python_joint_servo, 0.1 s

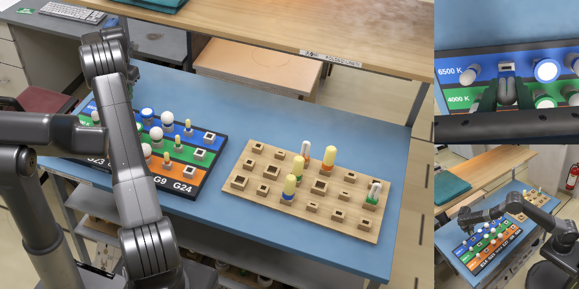R joints -40 61 45 -1 72 41, 634 397 984, 3 0 -100, -1 -100 0, 25. Torso joints 527. Base. Camera -411 -335 1997, 66 25 -71, 36 -93 1
arm.servo_j([-0.704, 1.073, 0.780, -0.021, 1.260, 0.718])
arm.gripper.move(0.025)
torso.move(0.527)
base.move(0.000, 0.000, 0.000)

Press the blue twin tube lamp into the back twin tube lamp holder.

arm.servo_j([-0.704, 1.076, 0.781, -0.022, 1.256, 0.717])
arm.gripper.move(0.001)
